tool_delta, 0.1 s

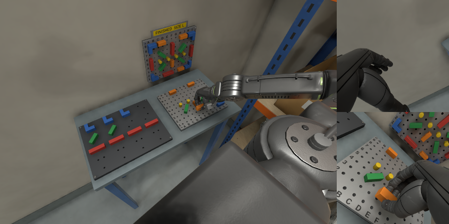R 135 521 424, 0 100 -1, -51 1 86, 10, tips 13 28 104, 19 51 105, 5 50 105, -9 36 47, -18 35 43. L -426 272 108, 0 100 0, 62 0 -78, 81, tips 13 10 103, 18 -89 104, 3 -90 105, -11 -90 102, -24 -88 86. Base. Head -38 53. Camera 1480, 0 80 60, 100 0 0

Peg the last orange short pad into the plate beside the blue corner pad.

R444498508500499500490t501515494i500492497m499492496r500499500l500500500 L500500500500500500500 B500500500
